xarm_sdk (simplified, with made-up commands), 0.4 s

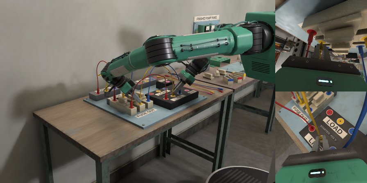R 430 267 72, 31 55 -78, 87 -49 0, 11. L 474 493 63, -31 -60 -73, 89 -46 0, 11. Base. Camera -464 1300 558, 71 -61 -34, -64 -76 2
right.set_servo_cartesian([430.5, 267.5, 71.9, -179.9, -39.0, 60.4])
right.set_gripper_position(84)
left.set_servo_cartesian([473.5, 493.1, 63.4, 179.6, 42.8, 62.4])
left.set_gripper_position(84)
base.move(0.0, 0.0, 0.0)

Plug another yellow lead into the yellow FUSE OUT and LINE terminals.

right.set_servo_cartesian([430.6, 267.4, 61.8, -179.8, -38.6, 60.4])
right.set_gripper_position(0)
left.set_servo_cartesian([473.2, 492.2, 53.0, 179.8, 42.6, 62.5])
left.set_gripper_position(0)
